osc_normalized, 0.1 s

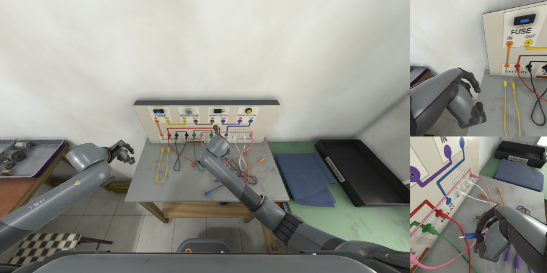R 555 -73 87, 42 38 -82, 8 -92 -38, 0, tips 16 38 107, 24 53 109, 6 45 63, -14 43 56. L 470 330 167, 13 -36 -92, -81 -57 11, 10, tips 17 -28 108, 26 -65 109, 6 -44 75, -13 -40 67. Base. Head 0 49. Camera 129 0 699, 66 0 -75, 0 -100 0

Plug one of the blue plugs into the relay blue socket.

[0.077, -0.072, 0.009, 0.039, -0.014, -0.185, 1.00, 0.000, 0.000, 0.000, 0.000, 0.000, 0.000, 0.000, 0.000, 0.000, 0.000, 0.000, 0.000, 0.000, 0.000, 0.000, 0.000, 0.000, 0.000, 0.79, 0.000, 0.000, 0.000, 0.000, 0.000, 0.000, 0.000, 0.000, 0.000, 0.000, 0.000, 0.000, 0.000, 0.000, 0.000, 0.000, 0.000]
